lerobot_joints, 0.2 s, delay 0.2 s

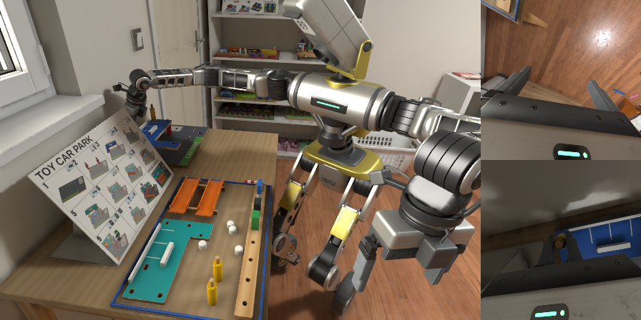R joints 76 80 -70 73 -111 80 48, 445 -639 144, 22 -32 -92, -83 -56 0, 21. L joints 108 46 -96 66 99 -101 69, 531 348 240, 0 0 -100, -75 66 0, 110. Torso joints 287. Base. Camera 901 355 613, -64 -57 -51, -67 74 2
{"right_j1.pos": 76.0, "right_j2.pos": 80.4, "right_j3.pos": -69.8, "right_j4.pos": 72.9, "right_j5.pos": -110.8, "right_j6.pos": 79.9, "right_j7.pos": 48.5, "right_grip.pos": 19, "left_j1.pos": 108.4, "left_j2.pos": 46.5, "left_j3.pos": -96.4, "left_j4.pos": 65.9, "left_j5.pos": 99.0, "left_j6.pos": -101.4, "left_j7.pos": 68.6, "left_grip.pos": 100, "t1.pos": 287.3, "forward.pos": 0.0, "left.pos": 0.0, "turn_left.pos": 0.0}

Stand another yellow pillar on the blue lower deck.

{"right_j1.pos": 74.8, "right_j2.pos": 80.4, "right_j3.pos": -70.2, "right_j4.pos": 73.0, "right_j5.pos": -110.6, "right_j6.pos": 78.4, "right_j7.pos": 49.0, "right_grip.pos": 0, "left_j1.pos": 108.4, "left_j2.pos": 46.5, "left_j3.pos": -96.4, "left_j4.pos": 65.9, "left_j5.pos": 99.0, "left_j6.pos": -101.4, "left_j7.pos": 68.6, "left_grip.pos": 100, "t1.pos": 287.3, "forward.pos": 0.0, "left.pos": 0.0, "turn_left.pos": 0.0}
